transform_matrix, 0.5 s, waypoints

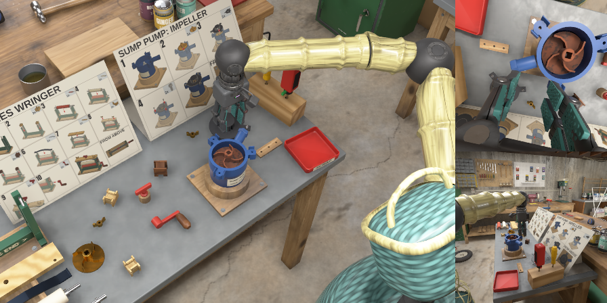R 742 -64 195, 1 0 -100, -4 100 0, 46. Base. Camera -73 480 1371, 49 -33 -80, -52 -85 3
matrix: -0.999 -0.043 0.012 0.742 -0.043 0.999 0.002 -0.064 -0.012 0.002 -1.000 0.195; gripper: 0.046
base: 0.000 0.000 0.000

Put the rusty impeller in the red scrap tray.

matrix: -0.993 -0.121 0.003 0.673 -0.121 0.993 0.004 -0.023 -0.004 0.003 -1.000 0.204
